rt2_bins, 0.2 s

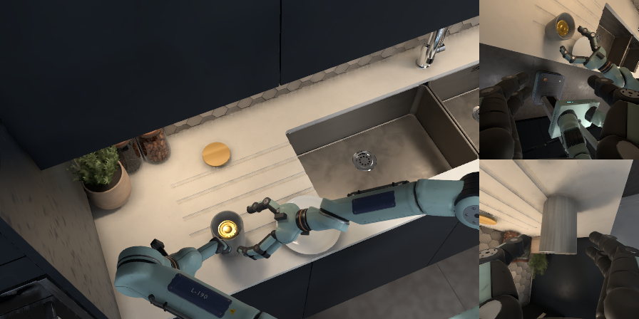R 607 363 1031, 41 71 -58, -87 50 0, 108, tips 0 -66 177, 15 65 178, -15 65 178. L 461 521 1254, 16 -44 -88, 30 -83 47, 107, tips 0 65 177, 15 -65 178, -15 -65 178. Camera 20 539 2460, 49 -14 -86, -37 -93 -6

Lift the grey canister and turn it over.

0 140 149 111 128 128 128 84 128 128 128 128 125 128 128 125 128 128 128 128 128 128 128 82 128 128 128 128 132 128 128 132 128
